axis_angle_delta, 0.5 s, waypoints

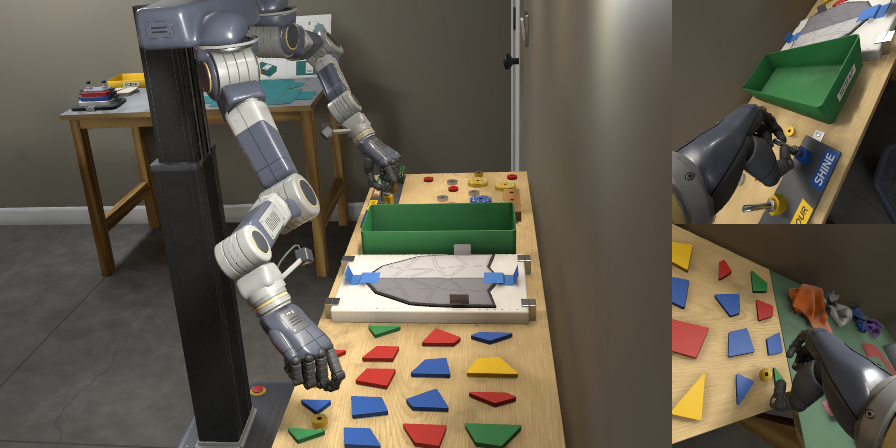R 299 -718 73, 0 0 -100, 81 -58 0, 24, tips 16 20 106, 17 74 108, 6 44 74, -10 40 66, -22 39 60. L 337 128 81, 5 -5 -100, -81 58 -7, 0, tips 18 -36 106, 19 -55 108, 7 -44 64, -11 -43 57, -22 -41 52. Base. Camera 537 -1763 775, -16 91 -38, 99 14 -8

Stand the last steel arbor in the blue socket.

right position: 0.0 0.0 0.0; gripper: 2.4; thumb: 0.0 0.0 0.1; index: 0.0 0.0 0.0; middle: 0.0 0.0 0.0; little: 0.0 0.0 0.0
left position: 0.1 0.1 -0.4; rotation: -0.80 -0.59 0.10 0.2; thumb: 0.1 -0.4 -0.1; index: 0.1 0.5 -0.3; middle: 0.0 0.0 0.1; ring: 0.0 0.0 0.0; little: 0.0 0.0 -0.1
base: 0.0 0.0 0.0
